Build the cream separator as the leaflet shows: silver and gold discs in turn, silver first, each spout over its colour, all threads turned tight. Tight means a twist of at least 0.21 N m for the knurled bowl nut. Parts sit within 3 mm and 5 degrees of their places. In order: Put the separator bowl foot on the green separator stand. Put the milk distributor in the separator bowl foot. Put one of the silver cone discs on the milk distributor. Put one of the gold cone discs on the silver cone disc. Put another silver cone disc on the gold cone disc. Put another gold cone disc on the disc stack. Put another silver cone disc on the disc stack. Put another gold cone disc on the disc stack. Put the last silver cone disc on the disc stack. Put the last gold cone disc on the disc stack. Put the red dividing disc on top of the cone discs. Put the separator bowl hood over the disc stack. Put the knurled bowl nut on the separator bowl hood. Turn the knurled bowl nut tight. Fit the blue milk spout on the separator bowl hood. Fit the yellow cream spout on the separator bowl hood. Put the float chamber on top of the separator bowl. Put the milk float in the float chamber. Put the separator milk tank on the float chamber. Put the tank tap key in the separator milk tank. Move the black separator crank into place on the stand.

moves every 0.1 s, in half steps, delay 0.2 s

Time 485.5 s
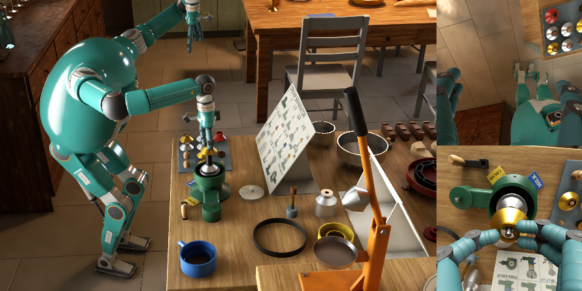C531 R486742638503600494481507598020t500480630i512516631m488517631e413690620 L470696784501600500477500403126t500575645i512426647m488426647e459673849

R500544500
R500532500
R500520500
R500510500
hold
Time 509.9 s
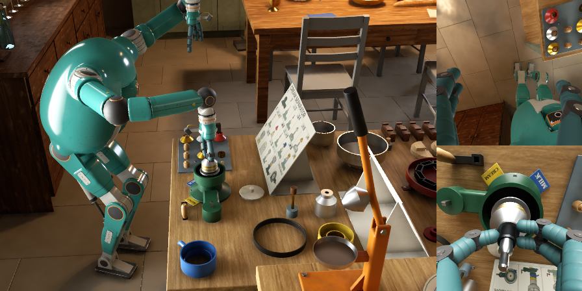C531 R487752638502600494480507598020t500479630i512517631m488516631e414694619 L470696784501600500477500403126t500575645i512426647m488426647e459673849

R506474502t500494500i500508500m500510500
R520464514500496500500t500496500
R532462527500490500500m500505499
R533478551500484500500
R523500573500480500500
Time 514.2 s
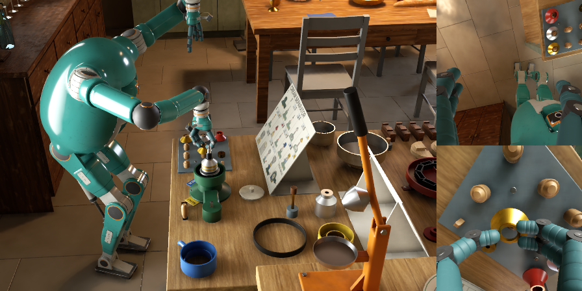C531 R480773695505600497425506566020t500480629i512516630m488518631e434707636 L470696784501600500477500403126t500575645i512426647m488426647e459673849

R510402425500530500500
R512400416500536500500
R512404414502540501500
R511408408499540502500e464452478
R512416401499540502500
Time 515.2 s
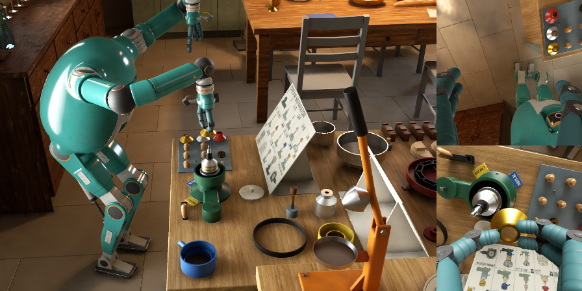C531 R486729651503600496474505596020t500480630i512516630m488518631e417686623 L470696784501600500477500403126t500575645i512426647m488426647e459672849

R503526474498502499500
R501518493t500506497m500495498
Rt500505498i500497499
hold
hold
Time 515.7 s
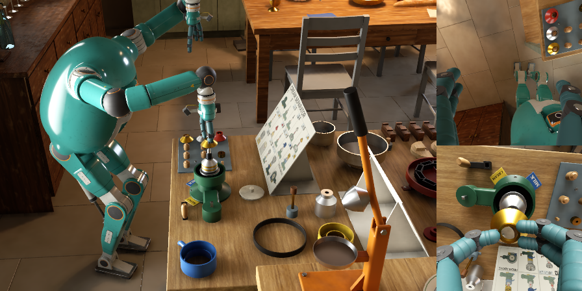C531 R487732637502600495480505598020t500480629i512516631m488518631e414687621 L470696784501600500477500403126t500575645i512426647m488426647e459672849

R500512503501500506500m500496498
R499528504501500508500
R499548504e503510500
R499560502
R497560500
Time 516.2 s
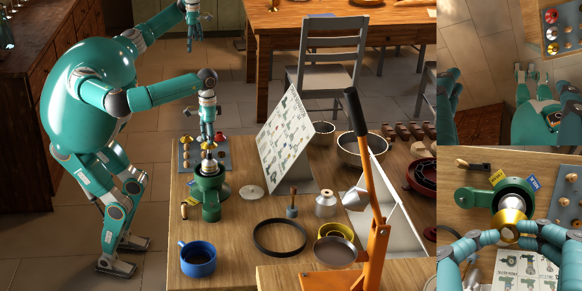C531 R486735638499600495480505598020t500480630i512516631m488518631e415689621 L470696784501600500477500403126t500575645i512426647m488426647e459672849

R500550500
R500536500502500501500
R500522500
R500510500
hold
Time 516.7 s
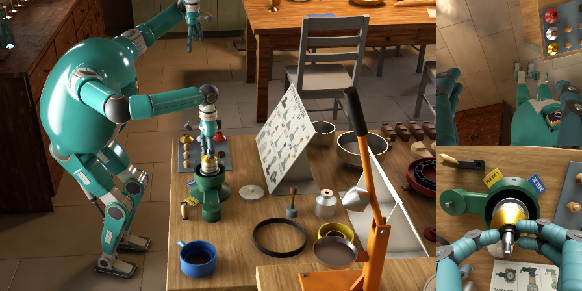C531 R486749638498600496480504598020t500480630i512516631m488518631e415693620 L470696784501600500477500403126t500575645i512426647m488426647e459673849

R500500500
hold
Rt500504498m500497499
Rt500501500i500499500m500499500
R500498500t500499500i500501500m500501500
Rt500498500i500502500m500502500
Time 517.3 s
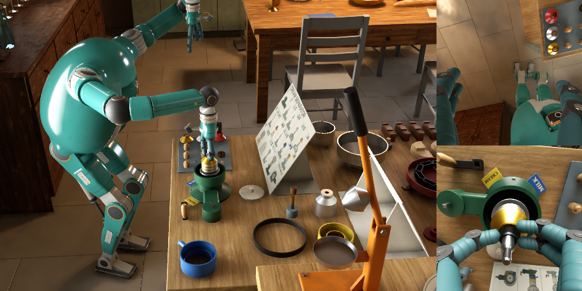C531 R486750638498600496480504598020t500480630i512516631m488518631e415694620 L470696784501600500477500403126t500575645i512426647m488426647e459673849

R500494500t500496500i500504500m500504500
R500482500t500493500i500509500m500508500
R500462500
R501436506500496500500
R500416513500492500500m500502500
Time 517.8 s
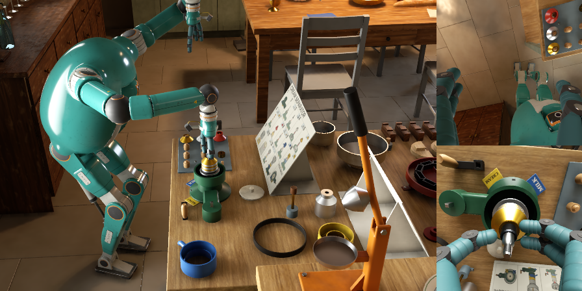C531 R486747638498600496480504598030t500475630i512522631m488523631e415693620 L470696784501600500477500403126t500575645i512426647m488426647e459673849

R501420527500490500500
R500438541500488500500
R497472563500486500500e515484513
R498502581500486500500e517492514
R496532596500482500500
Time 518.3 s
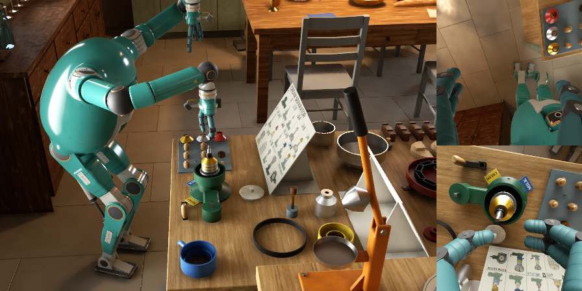C531 R486729645499600496472504596037t500472630i512526631m488526631e417687623 L470696784501600500477500403126t500575645i512426647m488426647e459673849

R494552604501478498500
R493562606501476498500
R492562607501476498500
R489562608501474498500e542526534
R489558608501474498500e544522541
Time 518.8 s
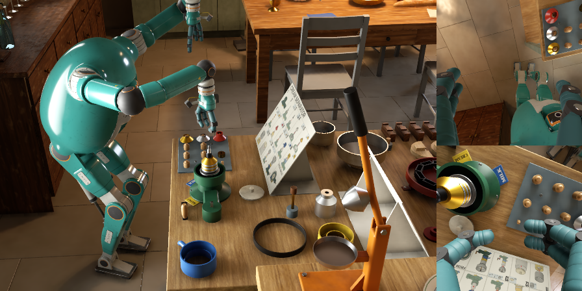C531 R485740672501600495454504589037t500472630i512526631m488526631e424689628 L470696784501600500477500403126t500575645i512426647m488426647e459673849

R489556610501474498500
R489556610501476498500
R488556609501478498500
R486556608501480498500
R486558608501482498500
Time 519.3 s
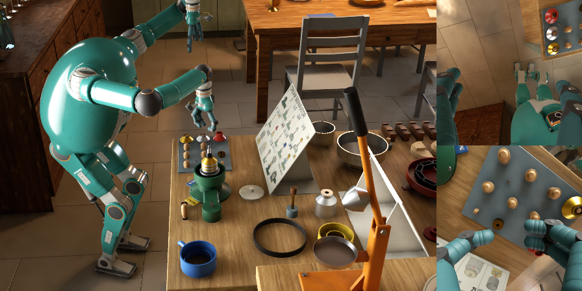C531 R482756701503600496435505576037t500472630i512526631m488526631e436697640 L470696784501600500477500403126t500575645i512426647m488426647e459673849

R486560605501484498500e539532576
R489560589500488500500e529530568
R493556565e519532552
R495548537e509528530
R498536512
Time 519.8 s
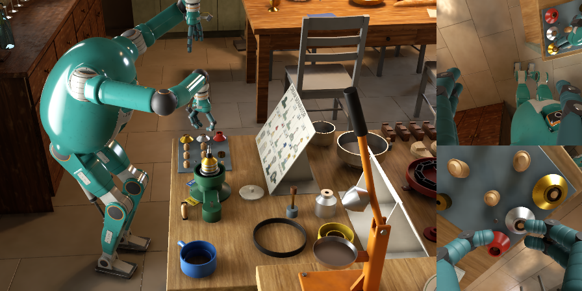C531 R478771727504600496425505566037t500472630i512526631m488526631e447706658 L470696784501600500477500403126t500575645i512426647m488426647e459673849

R500518500501500498500
hold
R500500500
hold
R500500500t500506500i500495500m500495500
R500506500t500507500
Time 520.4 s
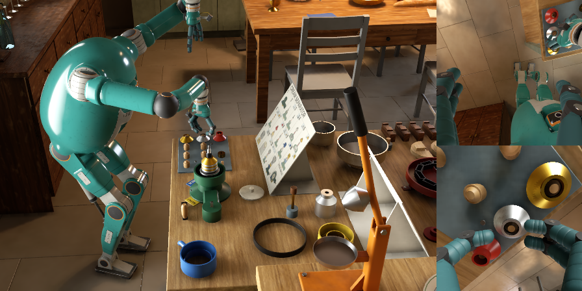C531 R478778730504600497425505566037t500472630i512526631m488526631e448711663 L470696784501600500477500403126t500575645i512426647m488426647e459673849

R500514500i500494500m500495500
R500516500i500494500m500495500
R500514500i500494500m500495500
Rt500502500i500494500m500495500
Rt500502500i500494500m500495500
R501502498t500499499i500499499m500499499
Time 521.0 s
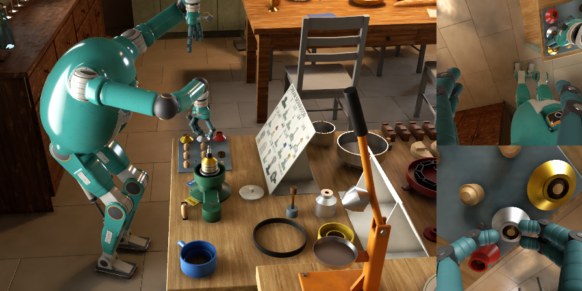C531 R478780730504600497425505566024t500479630i512519631m488520631e448713663 L470696784501600500477500403126t500575645i512426647m488426647e459673849

Rt500502498i500498498m500498498
Ri500498498
Rt500504499i500496499m500497499
hold
Rt500504499m500496499
Rt500503499m500497499
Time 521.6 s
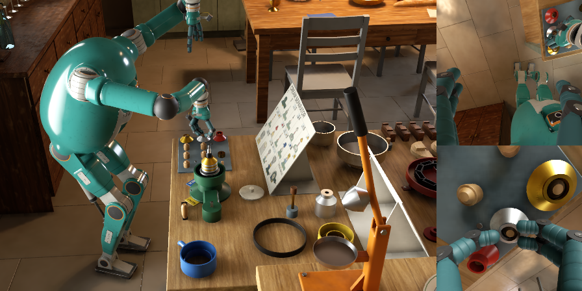C531 R478781730504600497425505566020t500480629i512517631m488518631e448713663 L469696784501600500477500403126t500575645i512426647m488426647e459673849

R501500498t500501499i500499499m500499499
Rt500499500i500501500m500501500
R501498498t500497500i500502500m500502500
R501496498t500496500i500504500m500504500
R500488500t500495500i500505500m500505500
R496476505t500495500i500508500m500507500
R489464517i500506500m500505500
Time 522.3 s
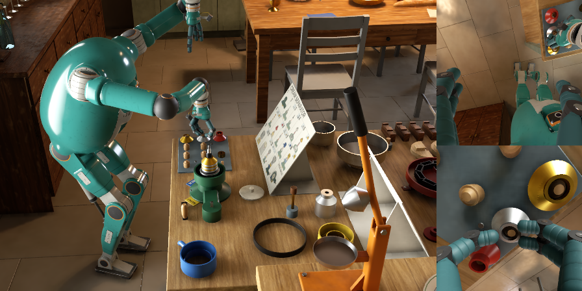C531 R478780730504600497425505566024t500478629i512518631m488519631e448712663 L470696784501600500477500403126t500575645i512426647m488426647e459673849

R483456527502498501500
R484454523
R492460509500500500500
R505476491
R517496480
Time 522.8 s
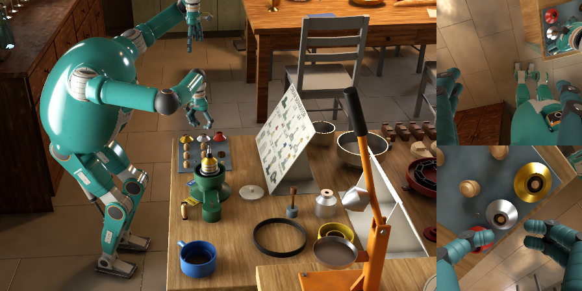C531 R475771734504600498425505565036t500473629i512526631m488526631e449708664 L470696784501600500477500403126t500575645i512426647m488426647e459673849

R515526479
R511550483
R506548489
R503534497
R500518500
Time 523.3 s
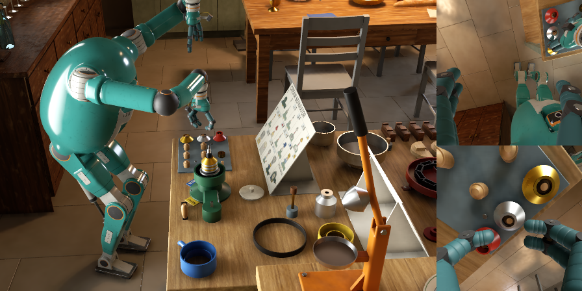C531 R478773730504600497425505566036t500473629i512526631m488526631e448709662 L470696784501600500477500403126t500575645i512426647m488426647e459673849

hold
hold
R502506501t500506500i500496500m500496500e502496501
R503514500497498500500t500507500i500495500m500495500
R503516500i500495500m500495500
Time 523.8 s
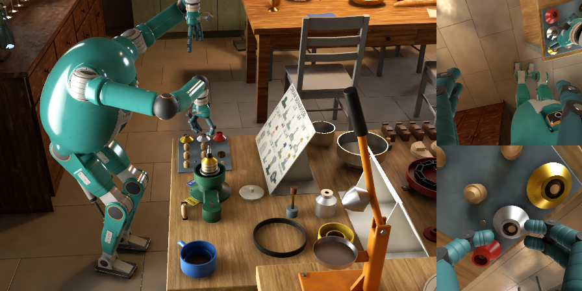C531 R478778730504600497425505566036t500473629i512526631m488526631e448712662 L470696784501600500477500403126t500575645i512426647m488426647e459673849

R500514500497500500500i500495500m500495500
R500508500i500495500m500495500
Rt500501500i500495500m500495500
Rt500502500i500501500m500501500
Rt500503500i500501500
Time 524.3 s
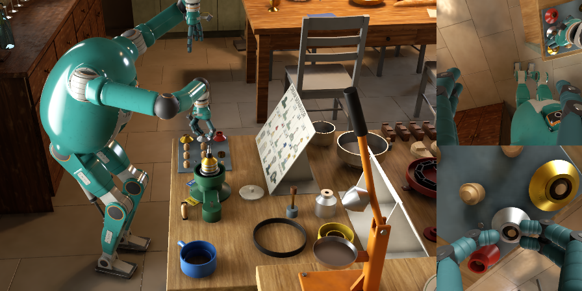C531 R478781730504600496424506565023t500479629i512520631m488520631e448712664 L470696784501600500477500403126t500575645i512426647m488426647e459673849

Rt500500499i500498499m500498499
Rt500501499i500495499m500495499
Rt500500499
Rt500501499i500496499m500496499
Rm500498499
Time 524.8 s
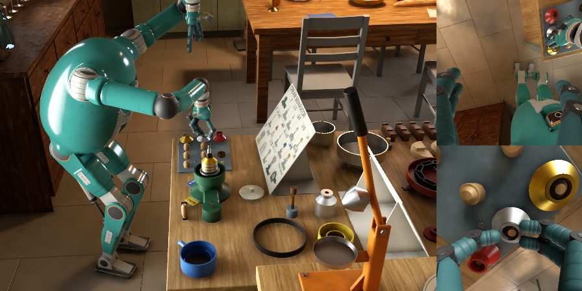C531 R478781730504600496424506565022t500481629i512519631m488519631e448712664 L470696784501600500477500403126t500575645i512426647m488426647e459673849

Rt500502498m500498499
R503498497t500503498m500497499
R503484497t500504498i500496499m500496499
R503468497t500505498
R501464496i500495498m500495498
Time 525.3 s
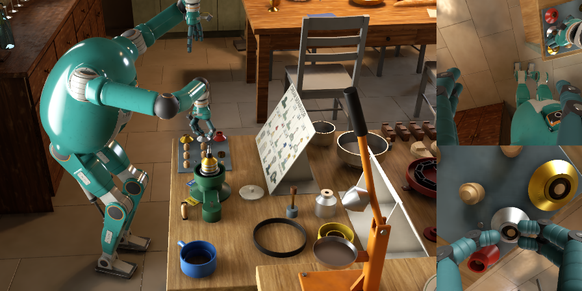C531 R478781730504600496424506565021t500480629i512518630m488518630e448712664 L470696784501600500477500403126t500575645i512426647m488426647e459673849

R502466488t500506498
R504458467500506500500
R506444445500514500500
R510432422500522500500
R512422406500528500500
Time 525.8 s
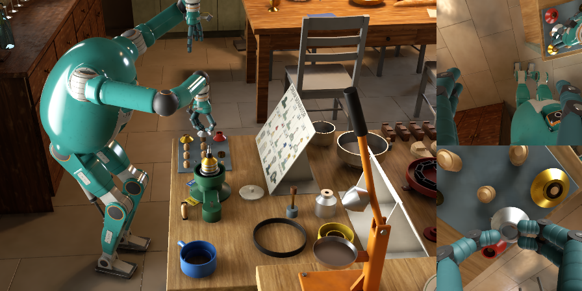C531 R479773728504600496425506566020t500480629i512518631m488518631e447707660 L470696784501600500477500403126t500575645i512426647m488426647e459673849

R513420399500532500500e459450427
R513420396500536500500e458450437
R513422394500540500500e456454443
R512426391500544500500
R512430391502544501500
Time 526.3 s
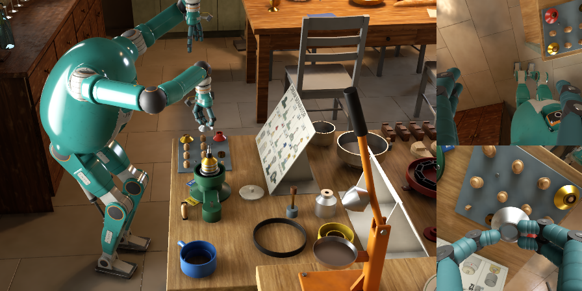C531 R482751702504600495446506584020t500480629i512518631m488518631e438696643 L470696784501600500477500403126t500575645i512426647m488426647e459673849

R512434388500542500500
R511438382500540500500
R510448381500538500500
R508460377500534500500e459482468
R507476376498530499500e460486473
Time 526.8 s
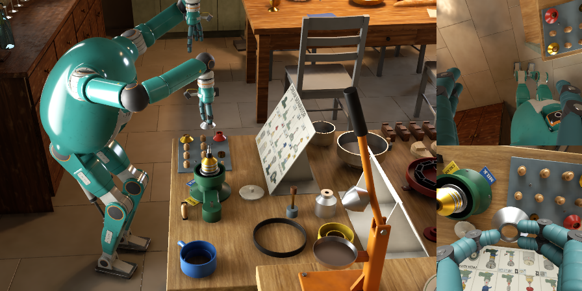C531 R485733672502600495482505598020t500480629i512518631m488518631e426687630 L470696784501600500477500403126t500575645i512426647m488426647e459673849

R503496383497522500500e464496475
R501516402497512500500e471506479
R500526438500506500500
R501526470500502500500
R502516491
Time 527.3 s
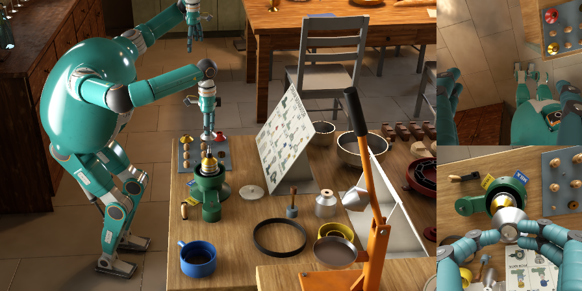C531 R486728641500600495505505600020t500480629i512518631m488518631e416685622 L470696784501600500477500403126t500575645i512426647m488426647e459673849

hold
R499500502
hold
R500502500
R500514503496500502500
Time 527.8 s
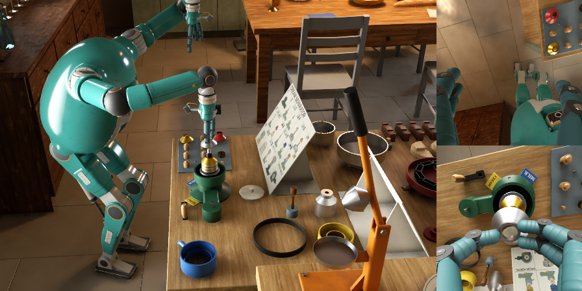C531 R487732638500600495506505600020t500480629i512518631m488518631e415687621 L470696784501600500477500403126t500575645i512426647m488426647e459673849

R501528506492500504500
R502546504
R502556501
R498554499
R500546500
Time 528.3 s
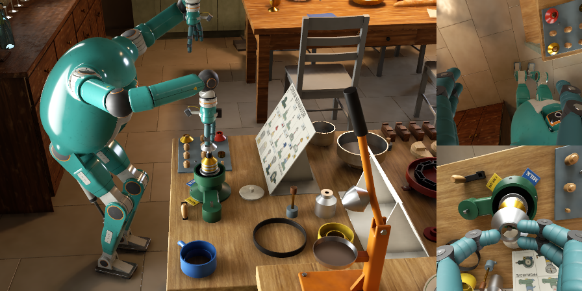C531 R487738638499600491506509599020t500480629i512518631m488518631e416689622 L470696784501600500477500403126t500575645i512426647m488426647e459673849

R500532500
R500520500
R500510500
hold
hold
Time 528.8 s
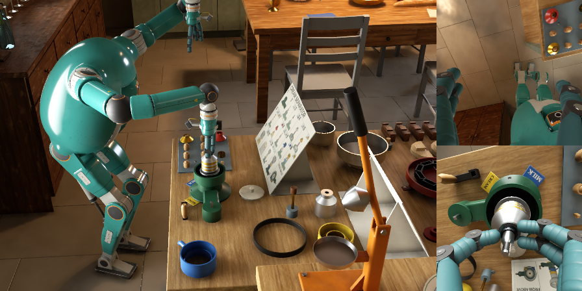C531 R487748638499600492506509599020t500480629i512518631m488518631e416693621 L470696784501600500477500403126t500575645i512426647m488426647e459673849

R500498500t500505498i500496499m500496499
Rt500502499i500499499m500499499
R500496500t500499500i500501500m500501500
R500494500t500497500i500502500m500502500
R500480500t500496500i500504500m500504500
R499462502500498500500t500493500i500508500m500508500
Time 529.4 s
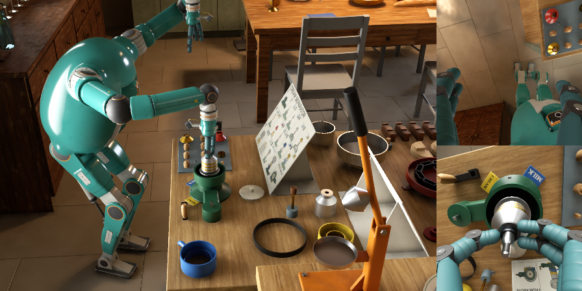C531 R487748638499600492506508599021t500480629i512518631m488518631e416693621 L470696784501600500477500403126t500575645i512426647m488426647e459673849

R498436506500492500500e499468504
R494420513500486500500
R490424528500482500500
R483446546500480500500
R475482568502476501500
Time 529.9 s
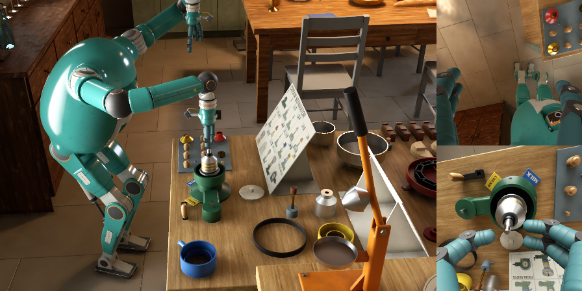C531 R486736639500600492501508600035t500473629i512526631m488525631e415688622 L470696784501600500477500403126t500575645i512426647m488426647e459673849

R470510587502470501500
R466536601502464501500
R465548608502458501500e518512510
R466556610502454501500e527512517
R469558609503454500500
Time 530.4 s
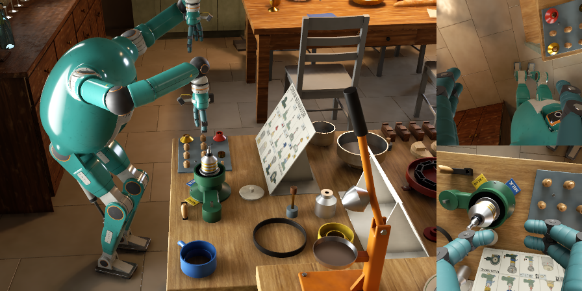C531 R479732659502600492476508597037t500473629i512526631m488526631e417687622 L470696784501600500477500403126t500575645i512426647m488426647e459673849

R469562609503454500500
R472558606503454500500
R472558606502454501500
R472560606502456501500
R472562606503460500500
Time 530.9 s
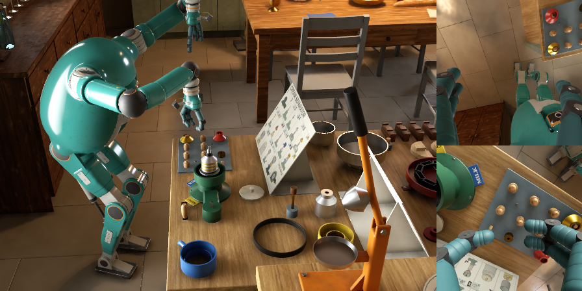C531 R471748688505600494438507578037t500473629i512526631m488526631e426693629 L470696784501600500477500403126t500575645i512426647m488426647e459673849

R472566606503462500500e553538567
R474564603502468501500e551536573
R477562597502474501500
R482558578503484500500
R485552555
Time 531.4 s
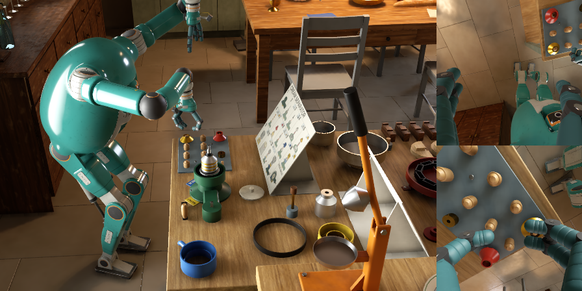C531 R463765716505600497414506551037t500473629i512526631m488526631e441703646 L470696784501600500477500403126t500575645i512426647m488426647e459673849

R491540529
R497528510500500500500
R500514503
R500506500
hold
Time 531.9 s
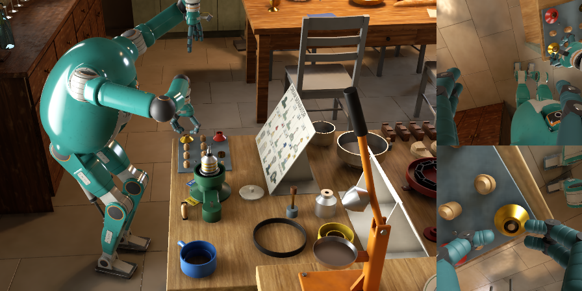C531 R460777729505600498411506544037t500473629i512526631m488526631e446712657 L470696784501600500477500403126t500575645i512426647m488426647e459673849

hold
R501508498t500506500i500496500m500496500
R501514498i500495500m500495500
R500516500i500495500m500495500
R500512500t500503500i500495500m500495500
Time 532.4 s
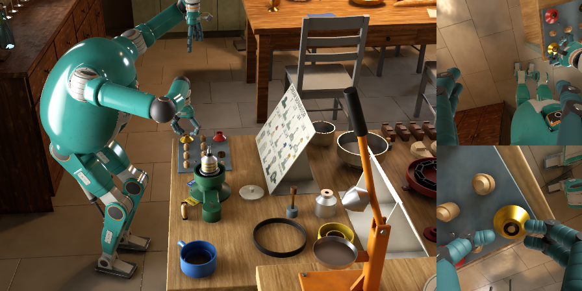C531 R460779729505600498411506544033t500475629i512525631m488525631e446712657 L470696784501600500477500403126t500575645i512426647m488426647e459673849

R500508500i500495500m500495500
Rt500502500i500495500m500495500
Rt500502500i500500499m500499500
Rt500500499i500499499m500499499
Rt500501498i500498498m500498498
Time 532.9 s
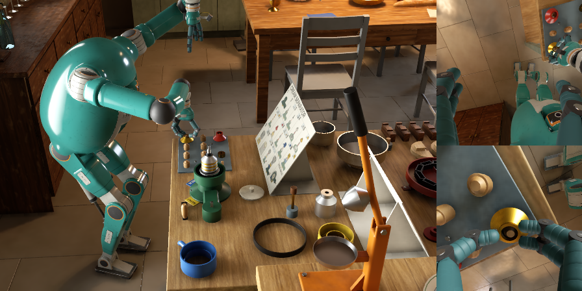C531 R460781729505600498410506544023t500479630i512519631m488519631e445714657 L469696784501600500477500403126t500575645i512426647m488426647e459673849

hold
Rt500502499i500497499m500496499
Ri500497500m500497500
hold
R500500500t500503499i500496499m500496499
R500496500t500504499
R501484498498500499500t500505498i500495498m500495498
R501470498t500506497
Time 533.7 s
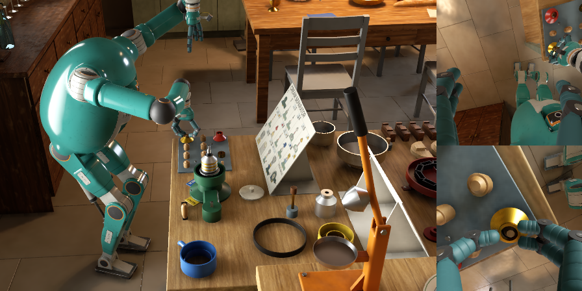C531 R460781729505600498411506544021t500479629i512518630m488518630e445714657 L470696784501600500477500403126t500575645i512426647m488426647e459673849

R501462498
R501458493500502500500
R503444477500508500500
R507430460502516501500
R513418443502526501500
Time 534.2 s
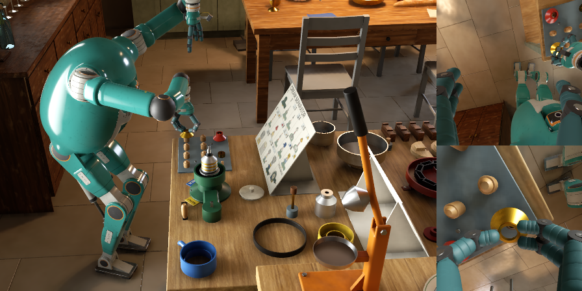C531 R460773728506600497411507545021t500479629i512517630m488518630e446710656 L470696784501600500477500403126t500575645i512426647m488426647e459673849

R517410429499534502500e469442443
R519414417499540502500e462442443
R523420410500544500500e453448438
R526428402500546500500
R528436396499548502500
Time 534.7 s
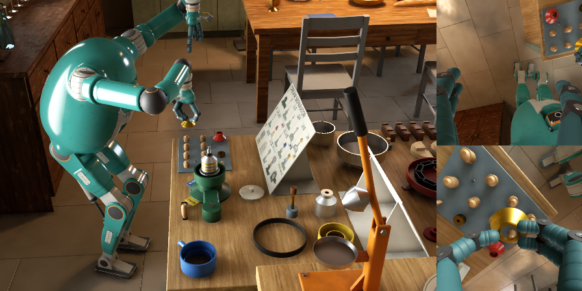C531 R464752712505600496425506566021t500479629i512517630m488518630e439696643 L470696784501600500477500403126t500575645i512426647m488426647e459673849

R532448392499550502500
R535458389500550500500
R535466386500548500500
R534472383500546500500e457482467
R536478384500544500500
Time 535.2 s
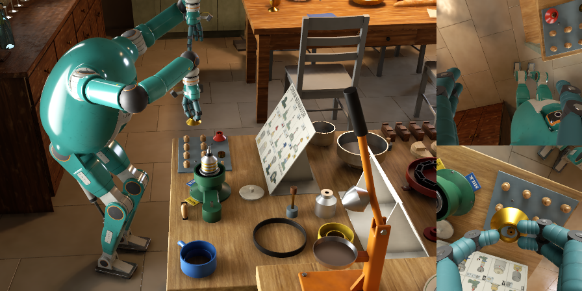C531 R472736685503600495461505592021t500479629i512517630m488518630e425688628 L470696784501600500477500403126t500575645i512426647m488426647e459673849

R536484384498540499500
R537492386498534499500
R536496390498528499500
R529500408500518500500
R522504430
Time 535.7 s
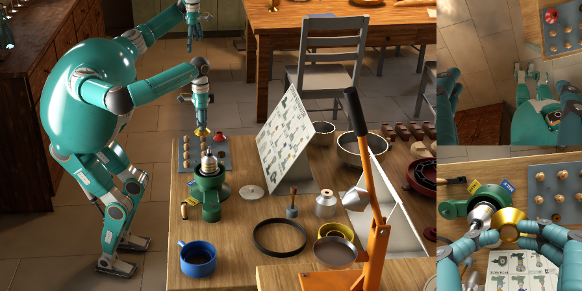C531 R481731654501600495498505600021t500479629i512517630m488518630e416686622 L470696784501600500477500403126t500575645i512426647m488426647e459673849

R513508459
R507510482
hold
R502502501498500499500
hold
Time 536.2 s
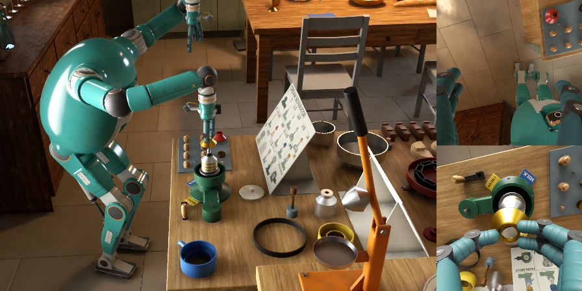C531 R486732637500600496506504600021t500479629i512517630m488518630e415688621 L470696784501600500477500403126t500575645i512426647m488426647e459673849

R500500500
R500502500
R500512503496500502500
R501526506493500502500
R499542504e501510498
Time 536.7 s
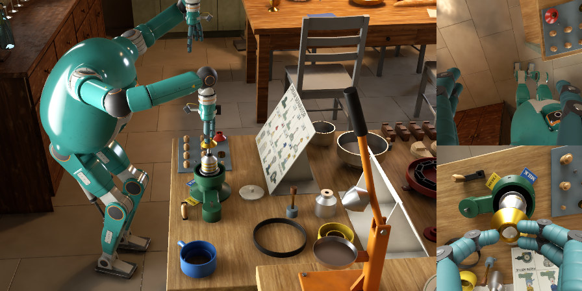C531 R487732637500600495507505600021t500479629i512517630m488518630e415688621 L470696784501600500477500403126t500575645i512426647m488426647e459673849

R499552502e498514496
R500550500e498516496
R500540500e500512497
R500528500
R500516500
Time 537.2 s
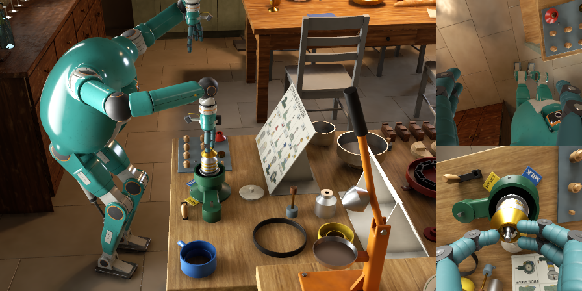C531 R487744638499600492506508599021t500479629i512517630m488518630e415691621 L470696784501600500477500403126t500575645i512426647m488426647e459673849

R500508500
hold
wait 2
Rt500503498i500497499m500498499
R500498500t500499500i500499500m500499500
Rt500498500i500502500m500502500
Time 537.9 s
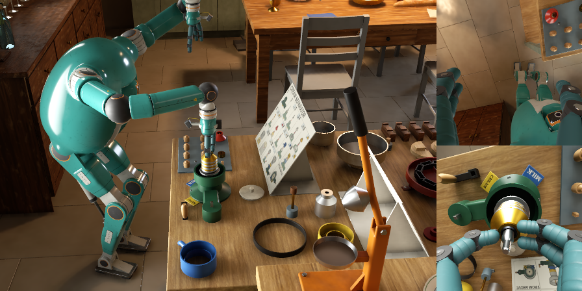C531 R487747638500600492506508599021t500479629i512517630m488518630e415693620 L470696784501600500477500403126t500575645i512426647m488426647e459673849

R500494500t500497500i500503500m500503500
R500480500t500494500i500507500m500507500
R500464500t500493500i500509500m500509500
R502440507500498500500i500508500
R506426515502494501500
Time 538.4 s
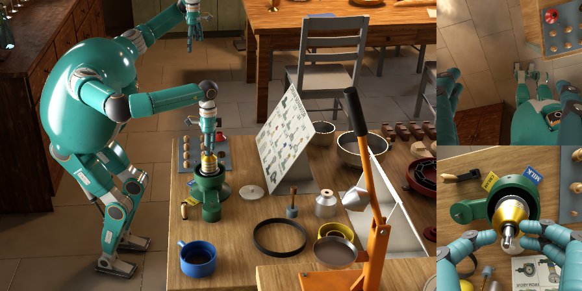C531 R487744638500600492506508599029t500475629i512521630m488522630e415692621 L470696784501600500477500403126t500575645i512426647m488426647e459673849

R510438532502492501500
R512462549500492500500
R513494575502488501500
R515520595503486500500e537504528
R515540608503482500500e541514532
